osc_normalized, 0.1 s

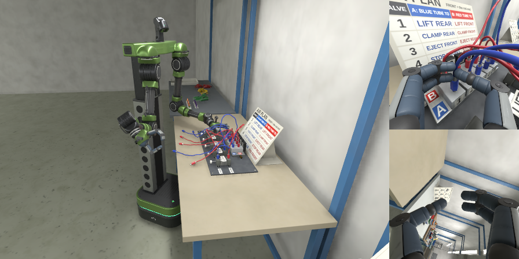R 403 -612 282, 97 18 -16, 8 42 91, 24, tips 0 -21 130, 12 20 130, -12 20 131. L 560 60 110, 98 -16 -10, -17 -98 -7, 0, tips 0 9 128, 12 -6 131, -12 -8 131. Base. Camera 961 -1466 804, -37 83 -40, 91 41 0

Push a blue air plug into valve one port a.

[0.000, 0.000, 0.000, 0.000, 0.000, 0.000, 0.62, 0.000, 0.000, 0.000, 0.000, 0.000, 0.000, 0.000, 0.000, 0.000, 0.000, 0.001, -0.008, 0.000, 0.000, 0.000, 1.00, 0.000, 0.000, 0.000, 0.000, 0.000, 0.000, 0.000, 0.000, 0.000, 0.000, 0.000, 0.000]
